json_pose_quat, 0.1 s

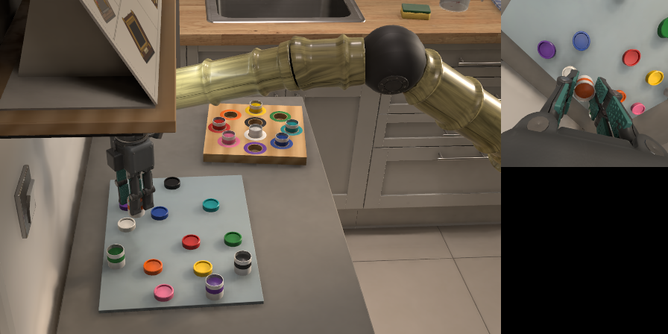R 908 -440 963, 0 -1 -100, -34 94 0, 31. Camera 1083 716 1833, -28 -78 -56, -95 32 3
{"arm": {"position": [0.908, -0.440, 0.963], "rotation": [0.002, 0.172, -0.985, 0.002], "gripper": 0.031}}

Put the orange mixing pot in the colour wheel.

{"arm": {"position": [0.873, -0.482, 0.967], "gripper": 0.000}}
